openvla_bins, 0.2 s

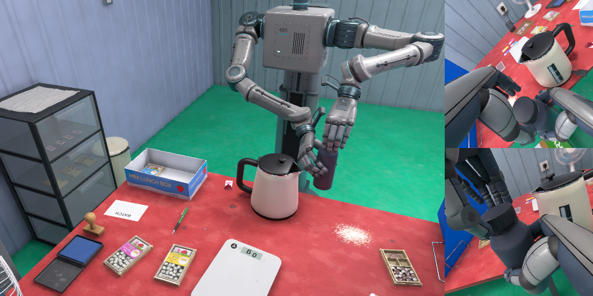R 338 57 1005, 63 72 -30, -69 35 -63, 50, tips 14 14 123, 20 80 123, 4 78 123, -13 80 119, -28 78 107. L 330 -22 962, 0 85 52, 52 -45 73, 67, tips 15 -6 122, 21 -89 123, 4 -89 123, -12 -89 119, -28 -89 104. Camera 677, -2 -85 -52

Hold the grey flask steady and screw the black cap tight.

128 128 128 128 128 128 97 128 128 128 128 128 128 128 128 128 128 128 128 128 128 128 128 128 128 128 90 104 185 128 128 128 128 128 128 128 128 128 128 128 128 128 128 128
